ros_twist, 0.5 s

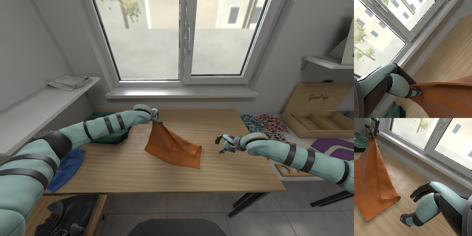R 450 -218 1015, 2 33 -94, 99 9 5, 43, tips 13 12 104, 17 67 105, 3 67 105. L 607 121 1061, 22 -3 -98, -97 13 -22, 0, tips 12 -29 106, 15 -40 105, 6 -39 106. Base. Head 0 40. Camera 86 -1 1532, 75 0 -66, 0 -100 0

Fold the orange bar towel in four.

right_twist: {linear: {x: -0.013, y: -0.049, z: 0.050}, angular: {x: 0.36, y: 0.06, z: 0.00}}
right_gripper: {position: 0.043}
right_thumb: {thumb_x: 0.000, thumb_y: 0.000, thumb_z: 0.000}
right_index: {index_x: 0.000, index_y: 0.000, index_z: 0.000}
right_middle: {middle_x: 0.000, middle_y: 0.000, middle_z: 0.000}
left_twist: {linear: {x: -0.079, y: -0.008, z: 0.145}, angular: {x: 0.02, y: 0.09, z: 0.00}}
left_gripper: {position: 0.000}
left_thumb: {thumb_x: 0.000, thumb_y: 0.000, thumb_z: 0.000}
left_index: {index_x: 0.000, index_y: 0.000, index_z: 0.000}
left_middle: {middle_x: 0.000, middle_y: 0.000, middle_z: 0.000}
cmd_vel: {linear: {x: 0.000, y: 0.000}, angular: {z: 0.000}}
head: {pan: 0.00, tilt: 0.00}
